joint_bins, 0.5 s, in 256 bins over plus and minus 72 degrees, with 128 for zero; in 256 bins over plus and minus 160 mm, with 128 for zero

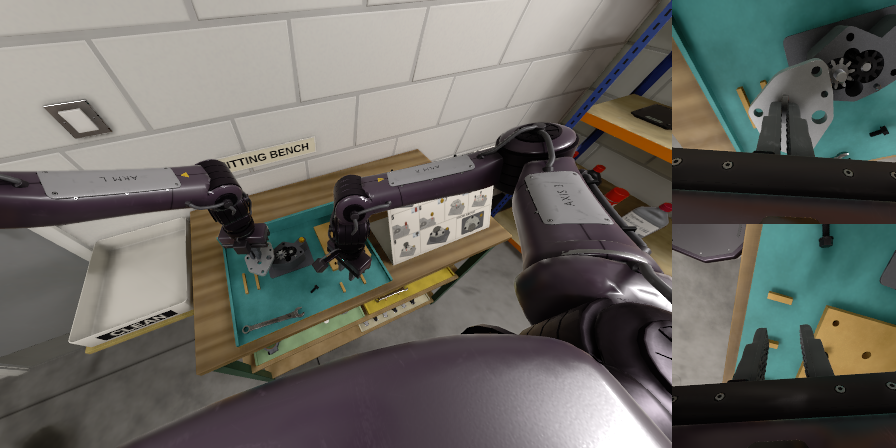R joints 88 38 -109 114 -73 -9 47, 387 -133 898, 0 0 -100, 89 46 0, 30. L joints 104 20 -126 90 -58 13 -35, 506 107 915, 0 0 -100, -26 -97 0, 5. Torso joints 783. Base. Camera 129 -22 1486, 58 -17 -79, -29 -96 0

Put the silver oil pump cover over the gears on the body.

128 128 128 128 128 128 128 69 128 110 125 115 132 137 66 1 127 128 128 128
